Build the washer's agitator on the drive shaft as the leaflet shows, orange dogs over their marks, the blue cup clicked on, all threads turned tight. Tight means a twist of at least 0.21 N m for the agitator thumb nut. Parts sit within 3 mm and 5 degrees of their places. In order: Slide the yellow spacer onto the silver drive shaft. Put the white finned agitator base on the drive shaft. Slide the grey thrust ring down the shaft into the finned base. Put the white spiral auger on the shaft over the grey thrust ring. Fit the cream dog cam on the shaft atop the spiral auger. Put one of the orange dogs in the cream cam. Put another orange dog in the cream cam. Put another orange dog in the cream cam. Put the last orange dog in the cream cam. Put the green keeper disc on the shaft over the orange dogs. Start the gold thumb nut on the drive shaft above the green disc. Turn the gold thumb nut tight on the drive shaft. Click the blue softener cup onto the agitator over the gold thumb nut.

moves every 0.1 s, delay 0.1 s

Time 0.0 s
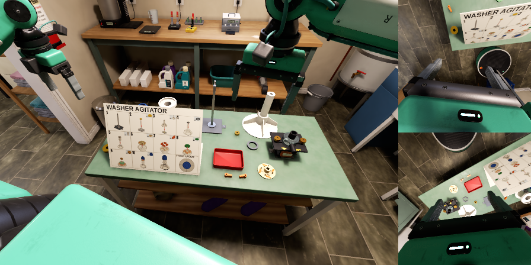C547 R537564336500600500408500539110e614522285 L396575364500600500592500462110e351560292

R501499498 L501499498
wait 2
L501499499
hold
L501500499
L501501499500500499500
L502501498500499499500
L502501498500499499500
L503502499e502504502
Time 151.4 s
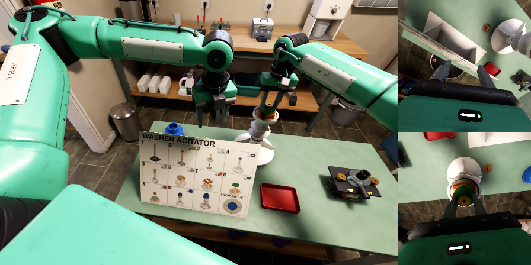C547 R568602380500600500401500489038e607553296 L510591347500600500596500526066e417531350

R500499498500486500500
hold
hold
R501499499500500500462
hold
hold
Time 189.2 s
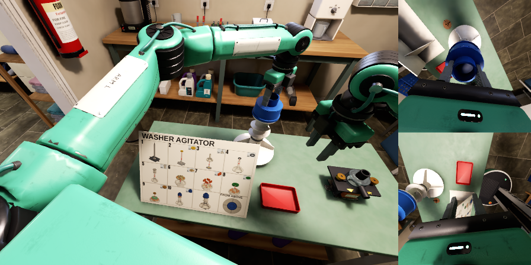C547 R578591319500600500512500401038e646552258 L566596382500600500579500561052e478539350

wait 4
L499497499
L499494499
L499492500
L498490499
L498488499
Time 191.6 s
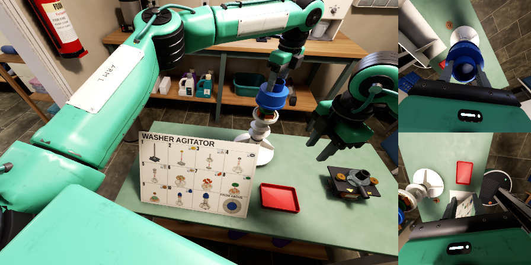C547 R578592319500600500512500401038e646552258 L564579382500600501579500561052e476530349

L472494506e477498507
L469499507e475500507
L470499507
L474499505499500500500
L478498504
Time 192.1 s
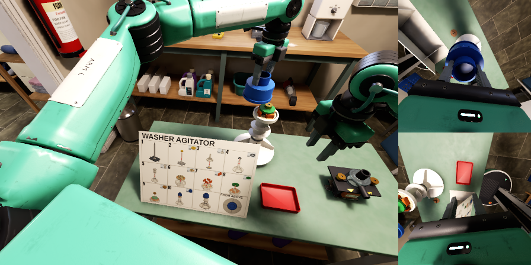C547 R578591319500600500512500401038e646552258 L550577386500600500579500561052e462529352

L487499502
L495499500
hold
hold
L510501496
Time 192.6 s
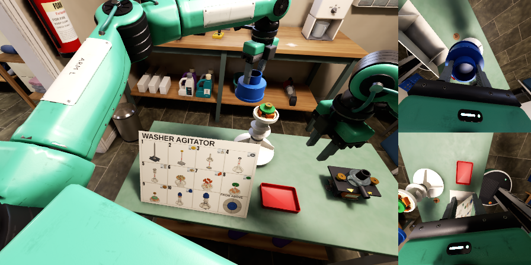C547 R578591319500600500512500401038e646552258 L546577387500600500579500561052e459529352

L521503493
L529504490
L531504490e533502492
L531507491
L528510491
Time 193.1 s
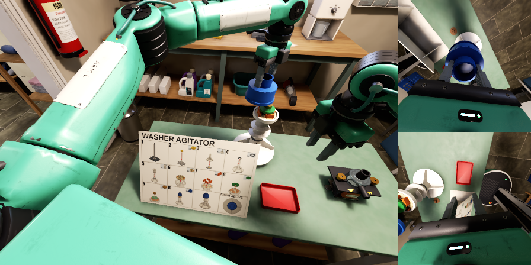C547 R578591319500600500512500401038e646552258 L558579384500600499579501561052e473530349

L518515494
L508518497
L501519498
L498517499
L498515499
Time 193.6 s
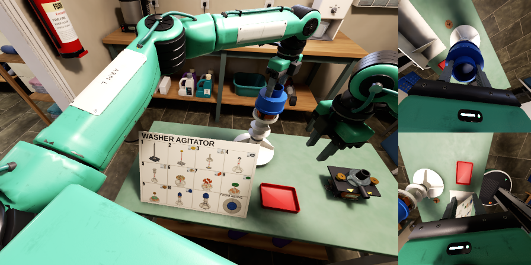C547 R578592319500600500512500401038e646552258 L566588382500600500579500561052e478536349

L498513499
L498508499
hold
hold
hold
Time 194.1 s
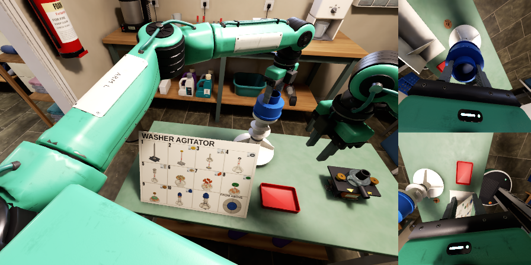C547 R578591319500600500512500401038e646552258 L566593382500600500579500561052e478538350

hold
L499499499
L499501499
L499503499
L498504499501500500500
L498504499
L498504499e502501499
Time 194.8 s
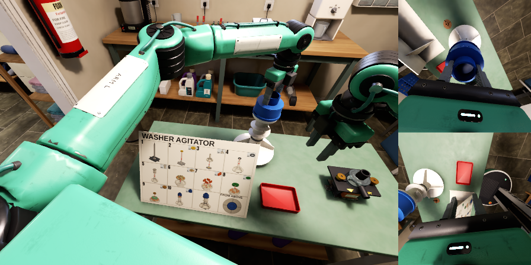C547 R578591319500600500512500401038e646552258 L566595382500600501579500561052e478539350

L499505499
L499504499
L499507499
L499509499
L499511499
